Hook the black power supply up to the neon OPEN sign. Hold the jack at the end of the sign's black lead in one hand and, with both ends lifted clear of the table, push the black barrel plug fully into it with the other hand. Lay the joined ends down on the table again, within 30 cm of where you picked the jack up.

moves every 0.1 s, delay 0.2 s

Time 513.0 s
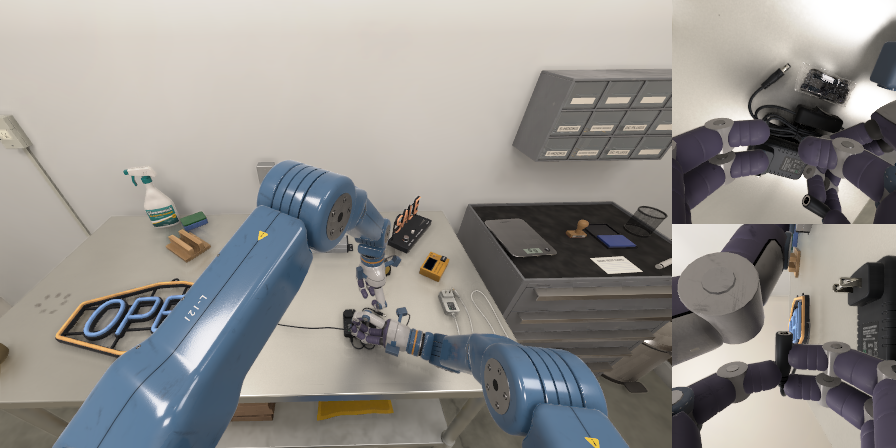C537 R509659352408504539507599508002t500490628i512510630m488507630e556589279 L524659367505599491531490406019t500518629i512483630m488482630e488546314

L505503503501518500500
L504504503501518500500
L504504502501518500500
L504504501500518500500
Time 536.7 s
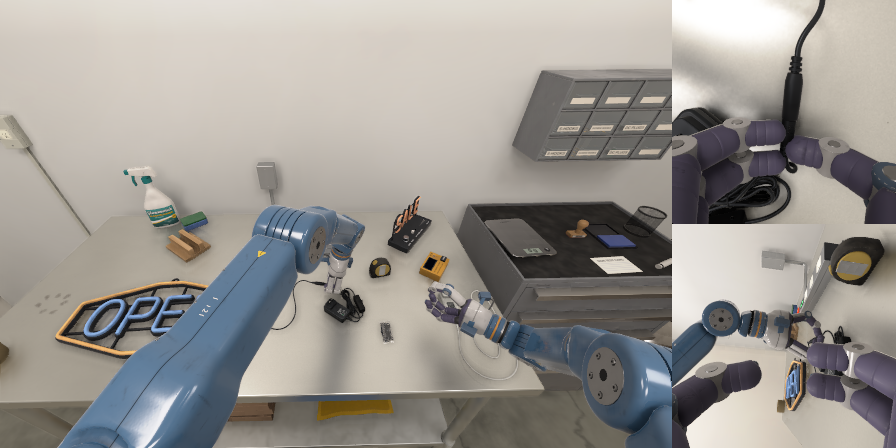C537 R558644362424504565515598511030t500476630i512523631m488523630e580577273 L493673392476597499497500600000t500510630i512493631m488494631e478570327

L486518485
L489516482496500502500
L491513479
L491512478496500501500
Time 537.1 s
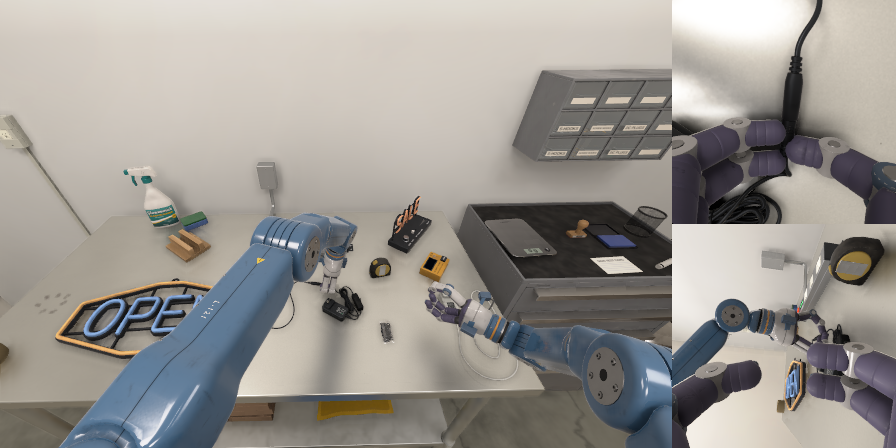C537 R559644362424504565515598511030t500476630i512523631m488523630e580577273 L490678396478597498497501600000t500510630i512493631m488494630e476576328

L491511479496500497500
L491509480497500492500
L491507481498500490500
L491506483498500490500
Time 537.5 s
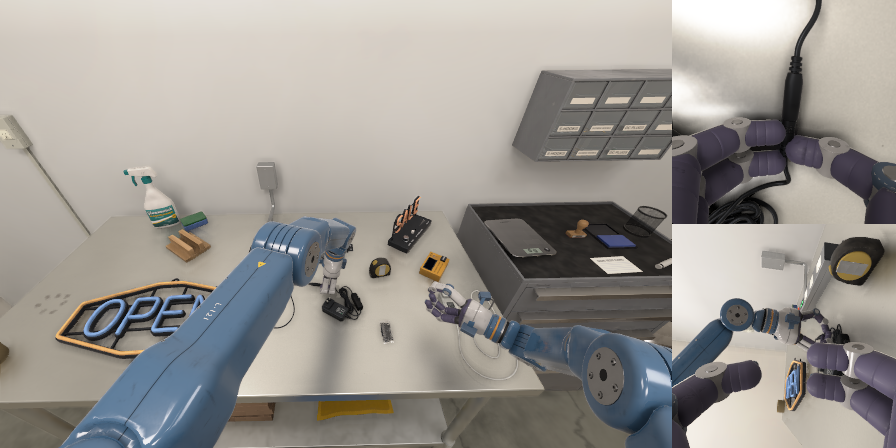C537 R558644362424504565515598511030t500476630i512523631m488523630e580577273 L490679397480598499497501600000t500510630i512493631m488494630e475578328

L492505485498499491500
L494504487498499493500
L495504487498500496500
hold
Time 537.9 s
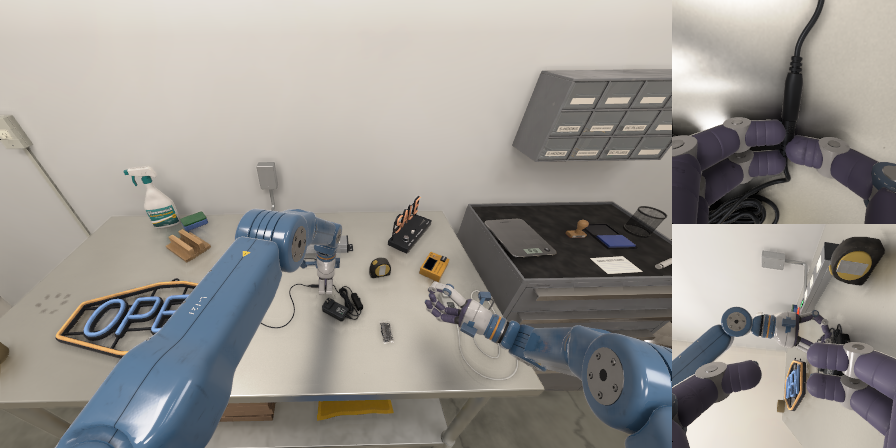C537 R558644362424504565515598511030t500476630i512523631m488523630e580577273 L490680396496600500497500600000t500510630i512493631m488494631e470572330

hold
hold
hold
hold
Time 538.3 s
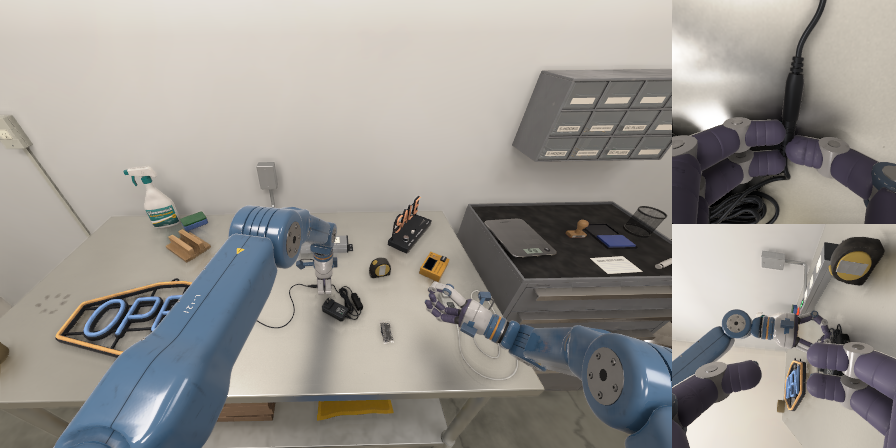C537 R558644362424504565515598511030t500476630i512523631m488523630e580577273 L490680396500600500497500600000t500510630i512493631m488494631e468571330

L495505487497500501500
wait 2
Li500516490
Lt500485489i500513492m500511492
Lt500496496i500502497m500500497
Lt500507499i500491499m500489499
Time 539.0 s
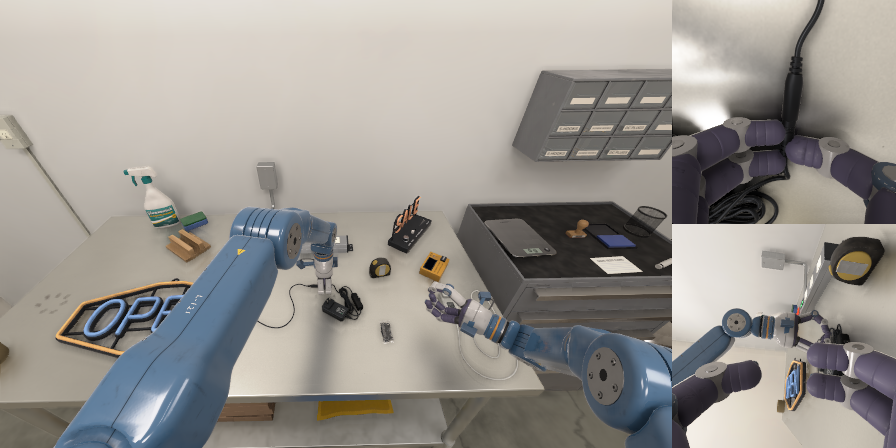C537 R558644362424504565515598511030t500476630i512523631m488523630e580577273 L490680397500600500497500600000t500510630i512493631m488494631e469571330

Lt500511501i500488500m500487500
Lt500513502i500487501m500486501
Lt500507501i500493501m500493501
hold
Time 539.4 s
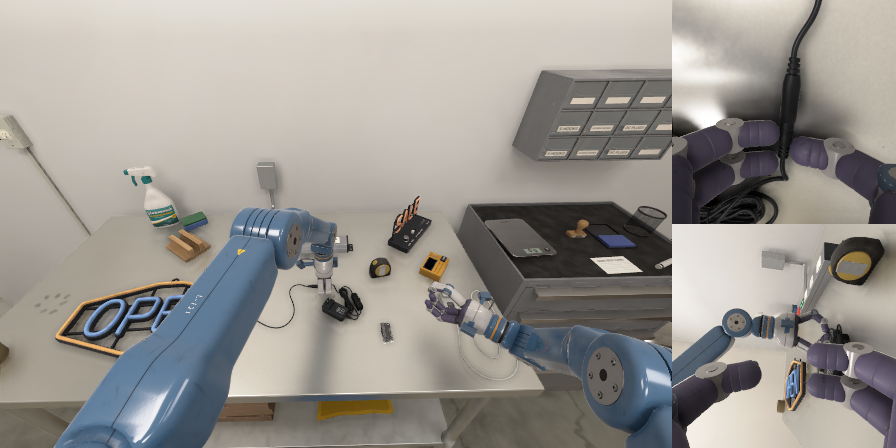C537 R558644362424504565515598511030t500476630i512523631m488523630e580577273 L490680396500600500497500600011t500515629i512486630m488487630e469571330

Lt500500499
hold
Lt500499500
hold
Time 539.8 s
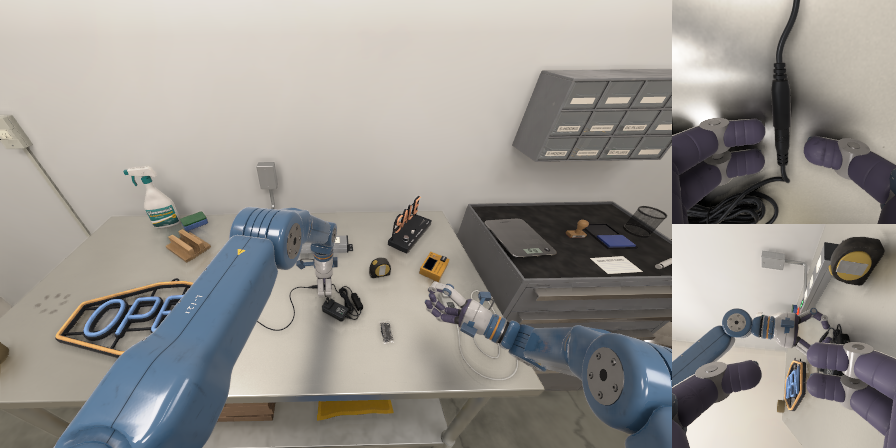C537 R558644362424504565515598511030t500476630i512523631m488523630e580577273 L490680397500600500497500600025t500522630i512480631m488480631e469571330

hold
hold
hold
L495497487
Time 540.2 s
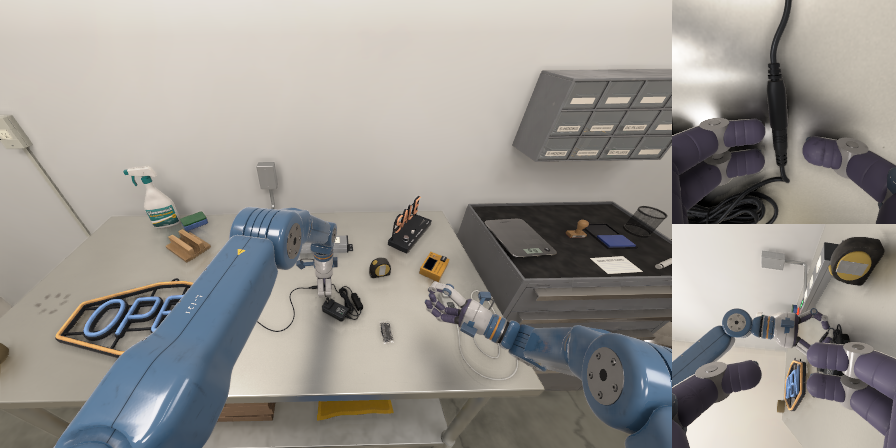C537 R558644362424504565515598511030t500476630i512523631m488523630e580577273 L490680396500600500497500600024t500521630i512480631m488480631e469571330

L495487488
L495475488
L495467488498500501500
L496463489499500501500
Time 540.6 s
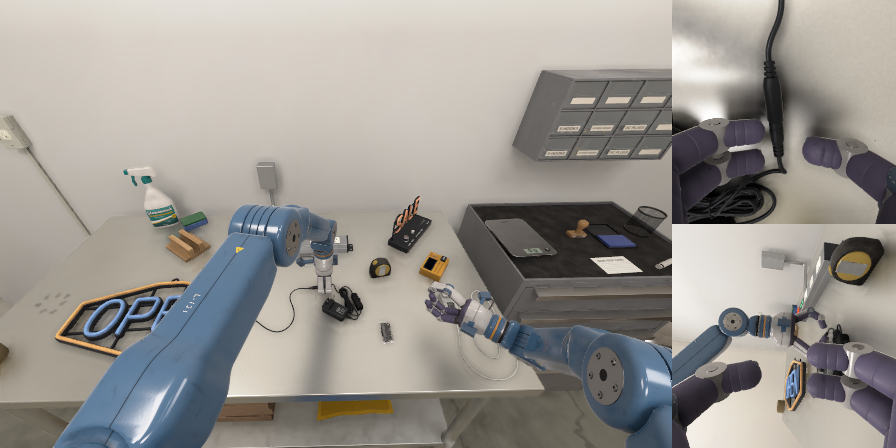C537 R558644362424504565515598511030t500476630i512523631m488523630e580577273 L490677397500600500497500600024t500521630i512480631m488480631e468569330

L496465489
L496468491
L496473492
L496484491
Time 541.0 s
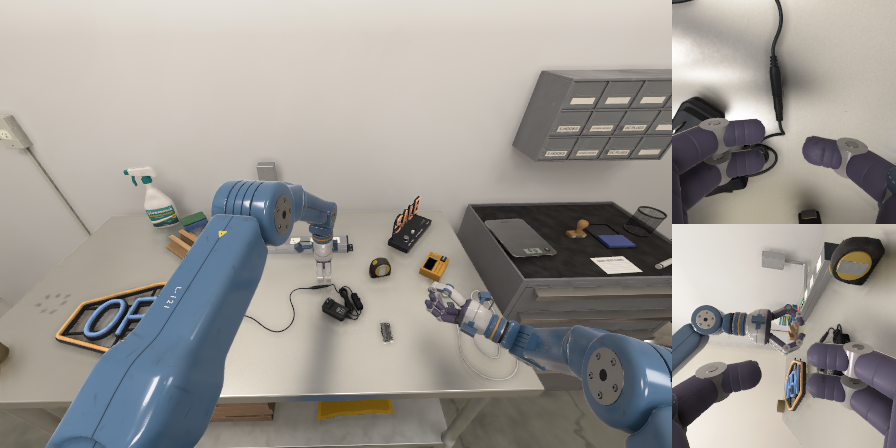C537 R558644362424504565515598511030t500476630i512523631m488523630e580577273 L490661397500600501497499600024t500521630i512480631m488480631e466556328

L496494492
L496500492499499500500
hold
hold
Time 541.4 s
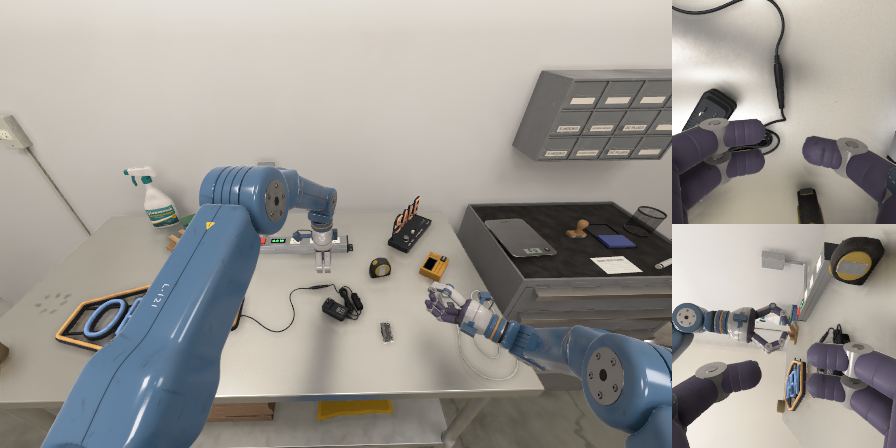C537 R558644362424504565515598511030t500476630i512523631m488523630e580577273 L490652397500600500498500600024t500521630i512480631m488480631e465551326

L496503495t500499500i500501500m500501500
L493511494499498501500t500499499
L489520493500496501500t500497498i500503499m500503499
L485529493500494501500t500499500i500501500m500501500
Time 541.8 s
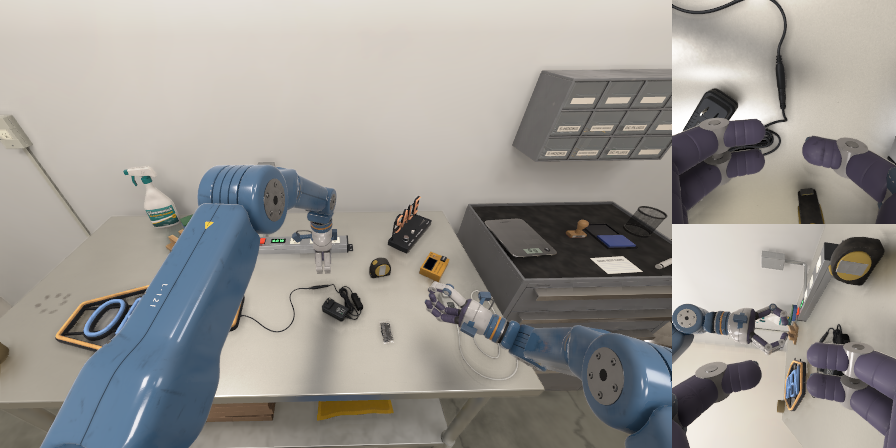C537 R558644362424504565515598511030t500476630i512523631m488523630e580577273 L490653396501600500497500600024t500521630i512480631m488480631e464551326

L484534494500493501500t500498499i500502499m500502499
L486533495501493500500t500501501i500500501m500500501
L488530495501495500500
L492525495500497501500
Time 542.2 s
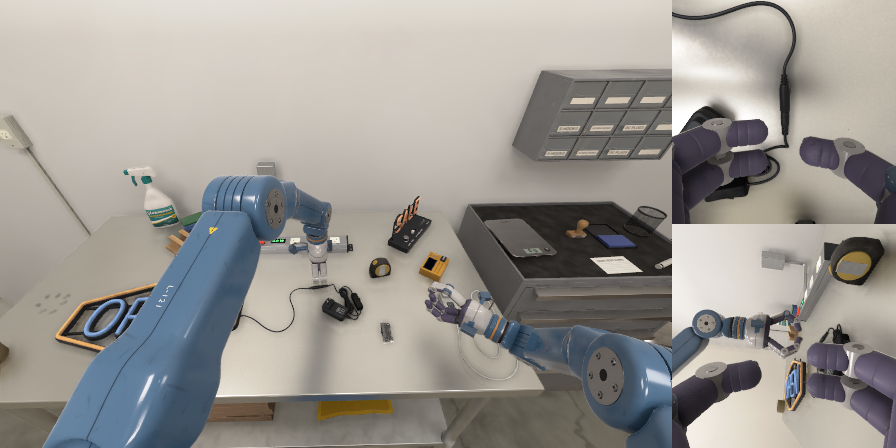C537 R558644362424504565515598511030t500476630i512523631m488523630e580577273 L485664395500600499490501599020t500519629i512482630m488481630e464557328

L495521495
L497516495
L497511495
L497505495
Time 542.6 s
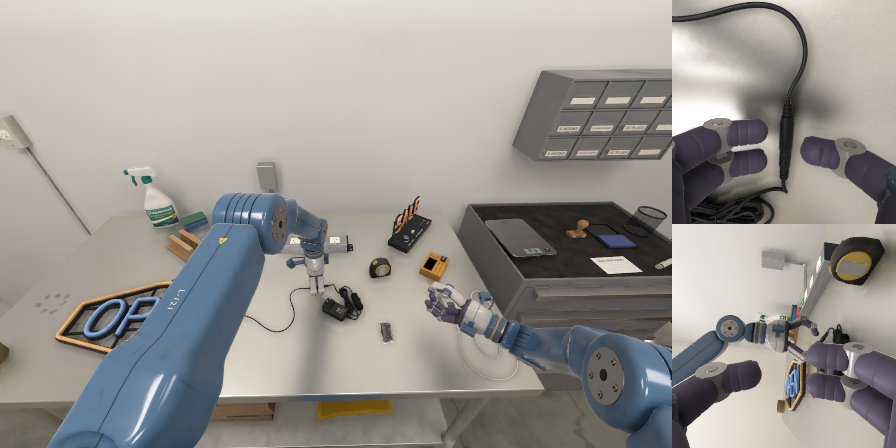C537 R558644362424504565515598511030t500476630i512523631m488523630e580577273 L483676394499600499485501599021t500520629i512481631m488481631e464565330

hold
L497500494
hold
Lt500495500i500506499m500506499
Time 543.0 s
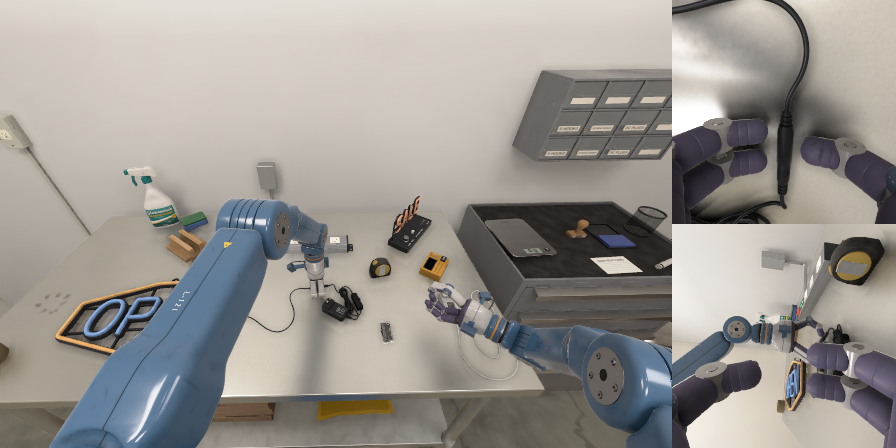C537 R558644362424504565515598511030t500476630i512523631m488523630e580577273 L483679395499600500485500599021t500520629i512481631m488481631e464567330

hold
hold
L496500493t500497500i500505500m500505500
Lt500497500i500504500m500504500
Lt500497500i500504500m500505500
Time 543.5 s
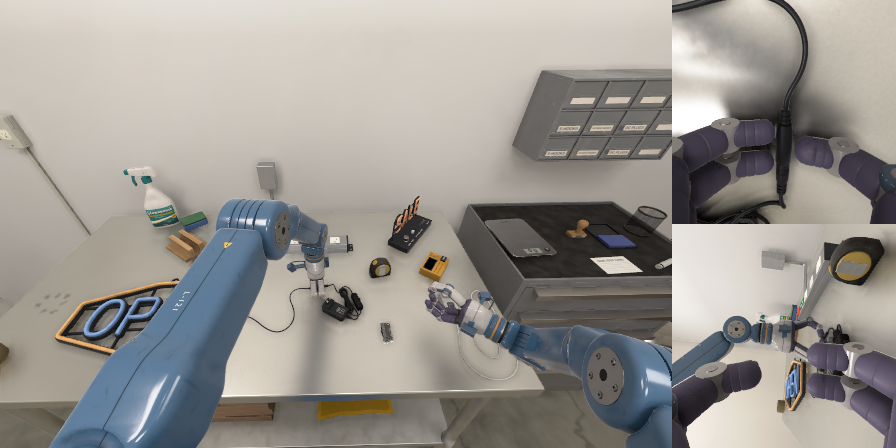C537 R558644362424504565515598511030t500476630i512523631m488523630e580577273 L483679395499600500485500599012t500515629i512487630m488486630e464567330

Lt500501500i500505500m500500501
Lt500498498i500502499m500502499
Lt500493495i500504497m500505497
Lt500490493i500506495m500508495
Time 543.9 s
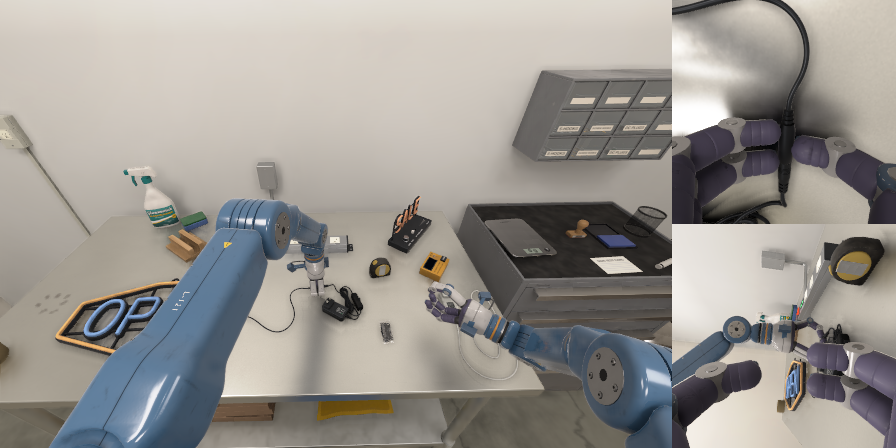C537 R558644362424504565515598511030t500476630i512523631m488523630e580577273 L483679395499600500485500599007t500514630i512490631m488490631e464567330

Lt500491495i500506496
Lt500491496i500507496m500508496
Li500507497
hold
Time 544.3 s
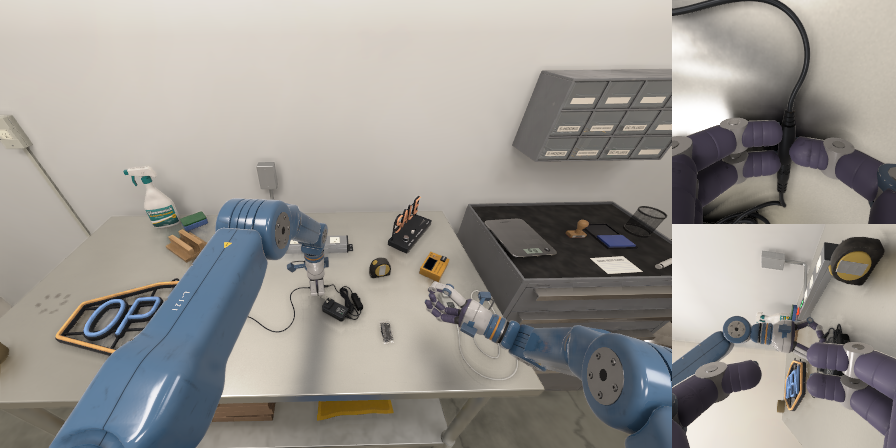C537 R558644362424504565515598511030t500476630i512523631m488523630e580577273 L483679395500600500485500599004t500512628i512491630m488491630e464567330

L496500494499499499500
L497500495501495495500
L497499497502492491500
L496498499503490488500
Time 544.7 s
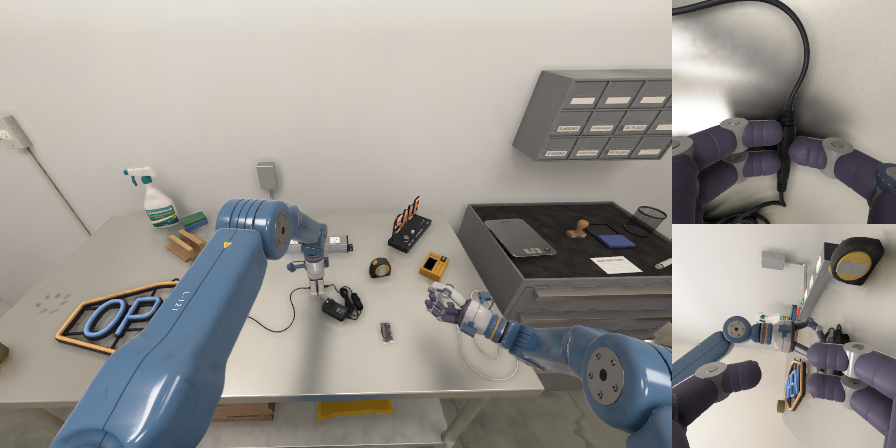C537 R558644362424504565515598511030t500476630i512523631m488523630e580577273 L483679395500600500484500599004t500512629i512491630m488491630e464567330

L496497500504490487500
L496497500505490486500
L496497499505491487500
L496496499504492490500
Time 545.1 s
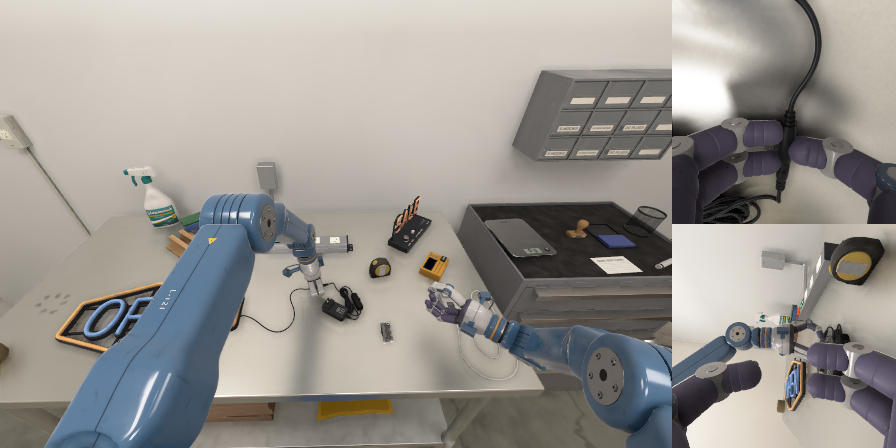C537 R558644362424504565515598511030t500476630i512523631m488523630e580577273 L483679395516599505472500596004t500512629i512492630m488490630e458564331

L497497498502493495500
L498498498499494502500
L499500498496494509500
L500501498494493513500
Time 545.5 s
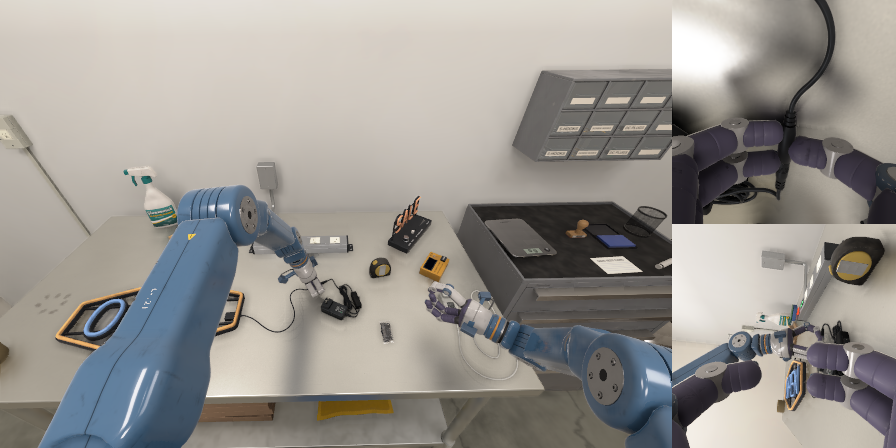C537 R559644362424504565515598511030t500476630i512523631m488523630e580577273 L483678396529595512461500592004t500512629i512492630m488490630e452562331

L499501497493493514500
L498500496493494513500
L497501494494495511500
L497502493495497509500
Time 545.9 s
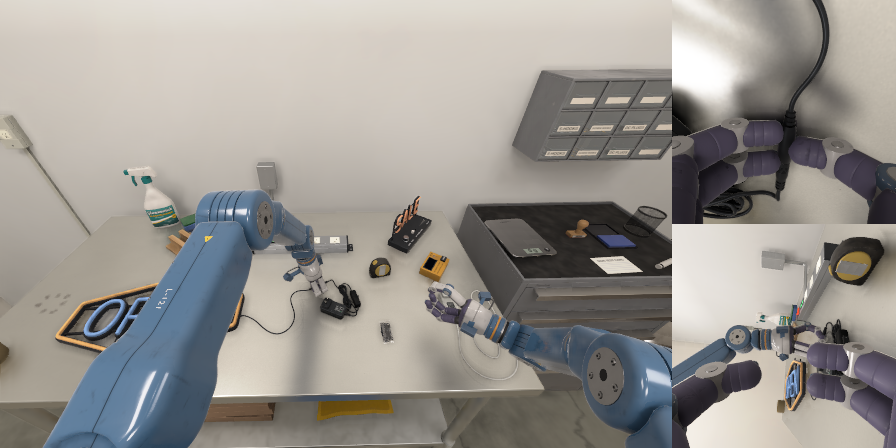C537 R558644362424504565515598511030t500476630i512523631m488523630e580577273 L483679396513599507453500588004t500512629i512492630m488490630e459564331

L497502493496498505500
hold
L496501492499499501500
hold
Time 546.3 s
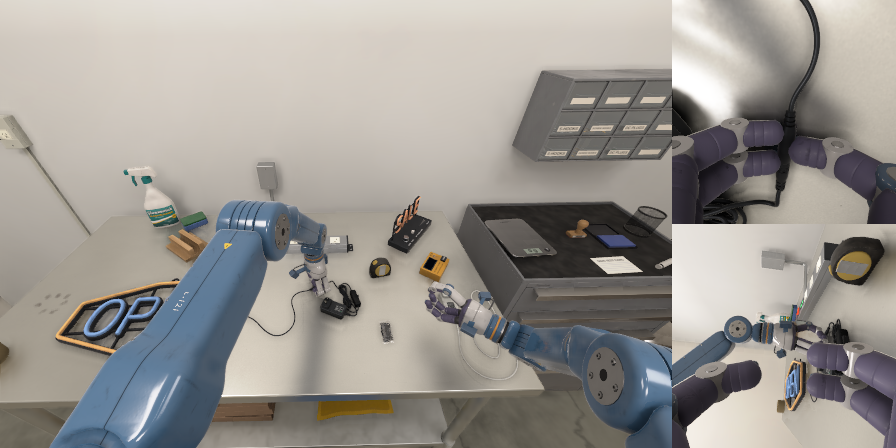C537 R558644362424504565515598511030t500476630i512523631m488523630e580577273 L483680396501600500449500586004t500512629i512492630m488490630e464568331

hold
Lt500494496i500505497m500507496
Lt500498499i500502499m500502499
Lt500501500i500499500m500499500
Lt500503500i500497500m500497500
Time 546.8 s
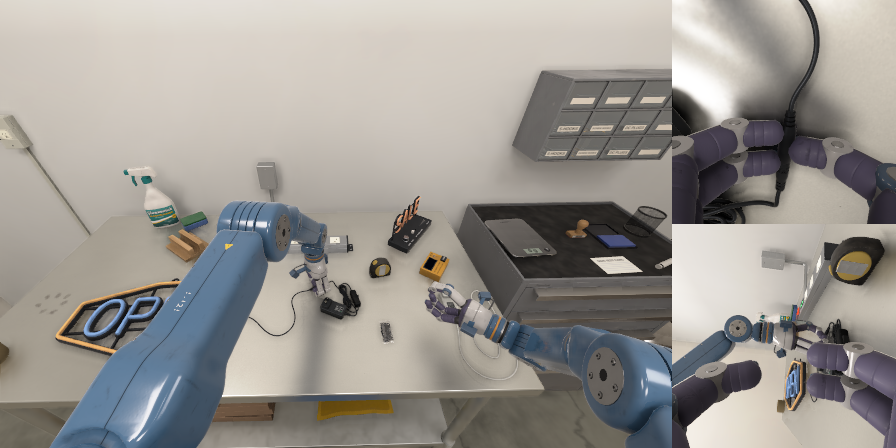C537 R558644362424504565515598511030t500476630i512523631m488523630e580577273 L483680396500600500448500586004t500512629i512492630m488490630e464568331

Lt500505500i500495500m500495500
Lt500509500i500490500m500491500
Lt500506500i500492500
Lt500503500m500496500
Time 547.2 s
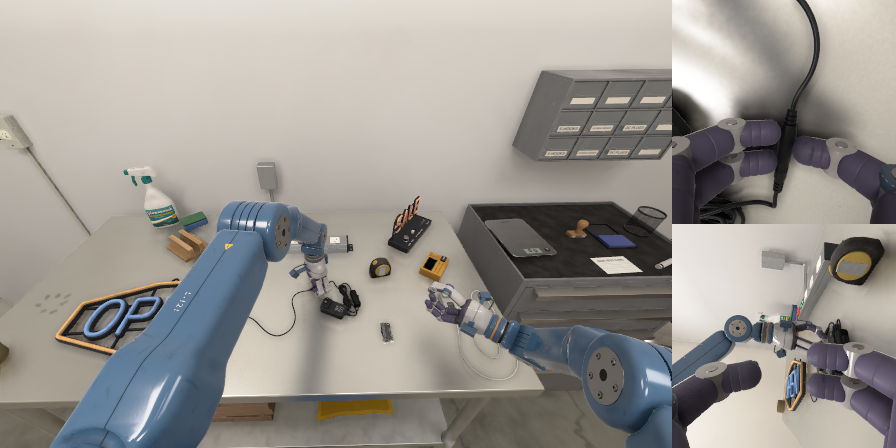C537 R558644362424504565515598511030t500476630i512523631m488523630e580577273 L483680396500600500448500585010t500515629i512489630m488488631e464568331

hold
Lt500499500
hold
hold
L496501492
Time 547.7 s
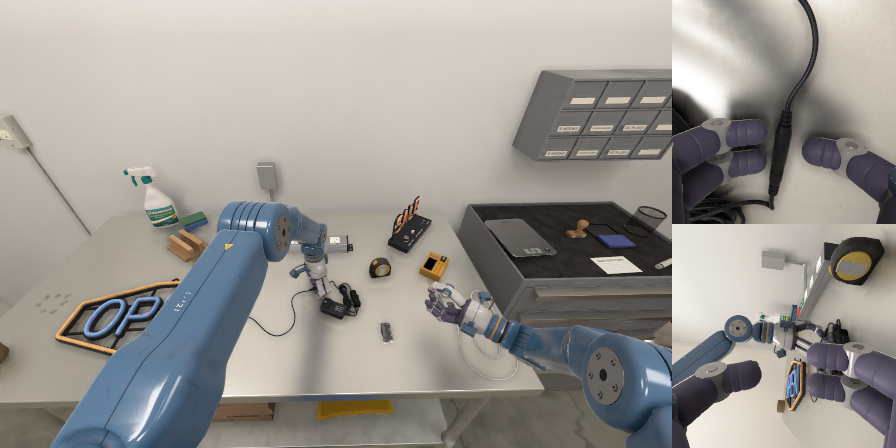C537 R558644362424504565515598511030t500476630i512523631m488523630e580577273 L483680395500600500448500585022t500520629i512481630m488481631e464568331

hold
L495499493
L496490493
L497479494
L497468495
L496462494
L496460494500500501500
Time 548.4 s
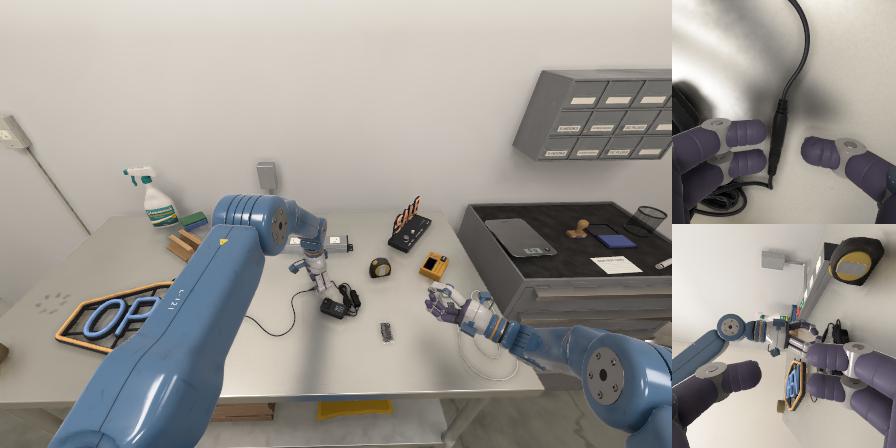C537 R558644362424504565515598511030t500476630i512523631m488523630e580577273 L483674396501600500448500585022t500520629i512481630m488481631e464565330

L496463493
L497467494
L497474495
L497485496
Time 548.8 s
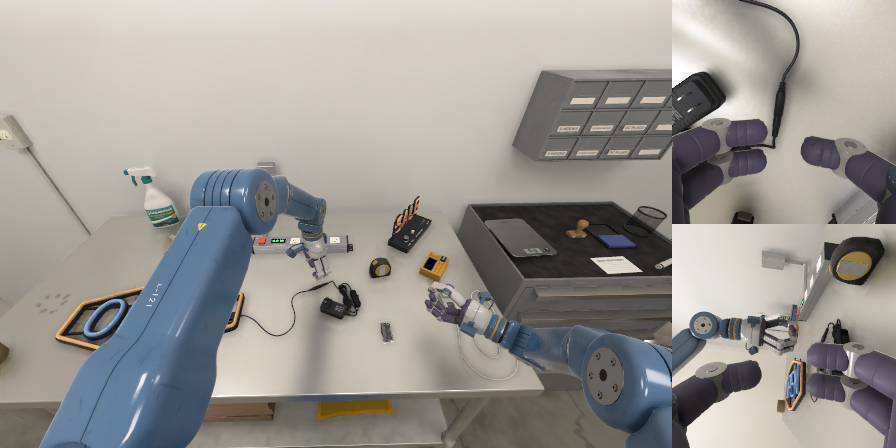C537 R558644362424504565515598511030t500476630i512523631m488523630e580577273 L483657396500600501448499586022t500520629i512481630m488481631e461553327

hold
hold
hold
hold
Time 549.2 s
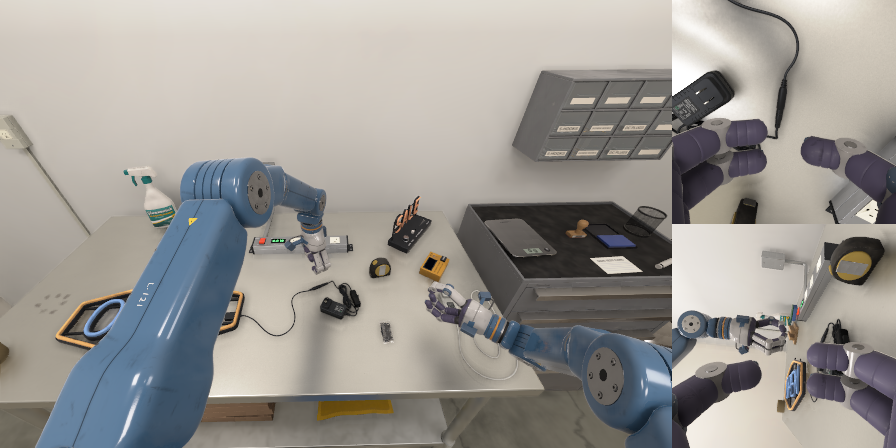C537 R558644362424504565515598511030t500476630i512523631m488523630e580577273 L483652396500600500448500586022t500520629i512481630m488481631e459548326

hold
hold
hold
hold
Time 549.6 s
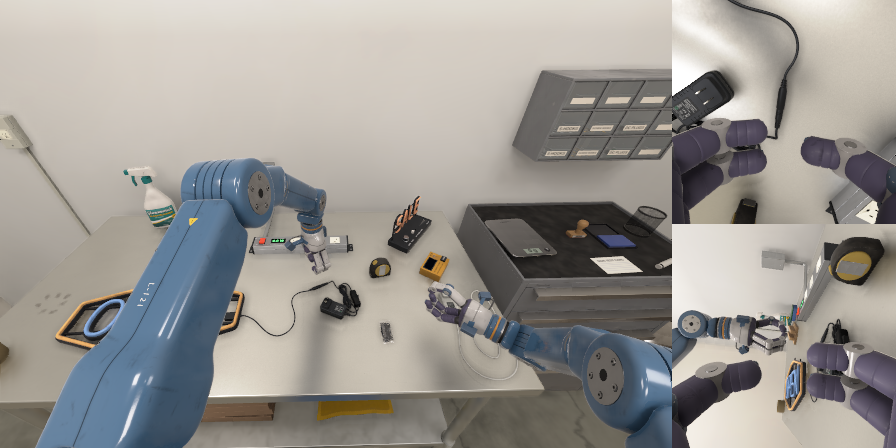C537 R558644362424504565515598511030t500476630i512523631m488523630e580577273 L483652396500600500448500586022t500520629i512481630m488481631e460548326

hold
hold
hold
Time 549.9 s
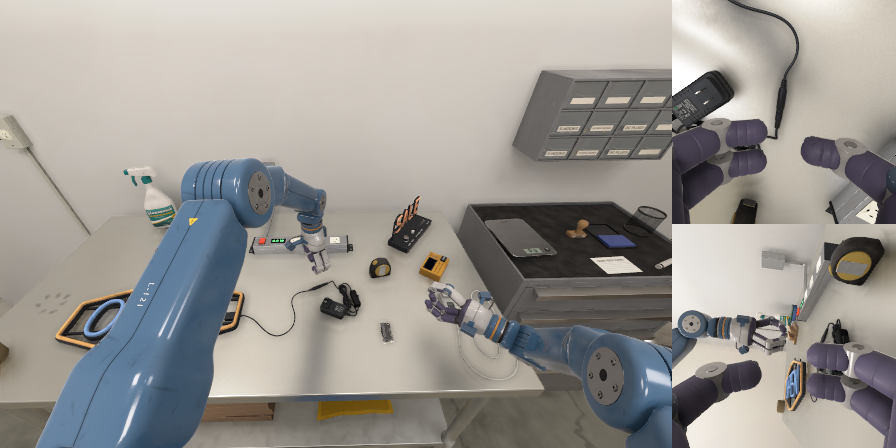C537 R558644362424504565515598511030t500476630i512523631m488523630e580577273 L483652396500600500448500586022t500520629i512481630m488481631e460548326

hold
hold
hold
hold
L497498497
done
